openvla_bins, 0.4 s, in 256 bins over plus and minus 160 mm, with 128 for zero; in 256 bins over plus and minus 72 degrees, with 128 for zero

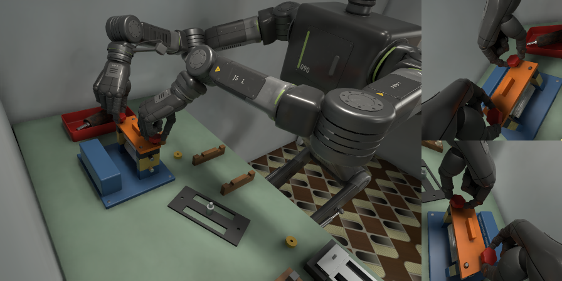R -246 -69 712, -15 79 59, -8 59 -80, 12, tips 14 29 124, 16 68 125, 6 44 69, -10 40 61, -21 39 55. L -140 -12 661, -14 79 59, 97 -1 25, 12, tips 12 -28 124, 17 -67 125, 6 -44 69, -10 -41 61, -21 -40 55. Base. Camera 544, 14 -79 -60

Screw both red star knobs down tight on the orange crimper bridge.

129 127 128 123 157 149 0 128 128 128 128 128 128 128 128 125 128 129 126 127 129 126 129 128 128 124 154 147 0 129 129 129 128 128 128 128 128 125 128 128 126 128 127 126 128 128 128
